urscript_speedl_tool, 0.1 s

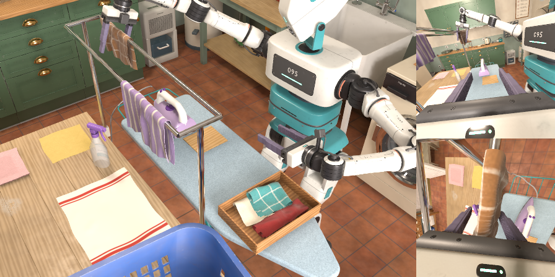R -380 843 1506, -30 93 -22, 76 37 54, 81. L 204 921 1085, -57 17 80, 82 3 58, 79. Base. Camera 2102, 0 66 76, 100 1 0

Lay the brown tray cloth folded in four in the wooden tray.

speedl(in_tool([0.002, -0.005, 0.006, 0.00, 0.00, 0.00]), a=5) # right
rq_move(174) # right
speedl(in_tool([0.000, 0.000, 0.000, 0.00, 0.00, 0.00]), a=5) # left
rq_move(98) # left
set_base([0.000, 0.000, 0.00])
